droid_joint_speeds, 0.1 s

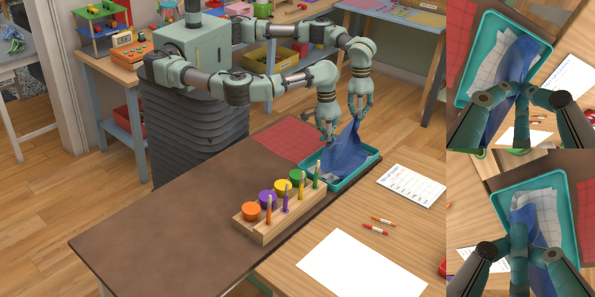R joints 93 4 -86 59 -135 110 75, 636 -18 158, 20 -2 -98, -54 83 -13, 16, tips 0 5 139, -16 0 132, 23 -15 127. L joints 95 27 -87 65 -120 100 61, 656 173 170, 20 -13 -97, 60 80 2, 0, tips 0 7 147, 8 -5 149, -6 -1 148. Torso joints 260. Base. Camera 1139 -1188 1009, -52 62 -59, 77 63 -1

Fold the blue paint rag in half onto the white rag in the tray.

[-0.14, 0.00, 0.16, 0.08, -0.17, 0.19, -0.05, 0.88, 0.000, 0.000, 0.000, 0.000, 0.000, 0.000, 0.000, 0.000, 0.000, -0.05, 0.05, -0.04, 0.12, 0.02, 0.06, 0.04, 0.91, 0.000, 0.000, 0.000, 0.000, 0.000, 0.000, 0.000, 0.000, 0.000, -0.005, 0.000, 0.000, 0.00]
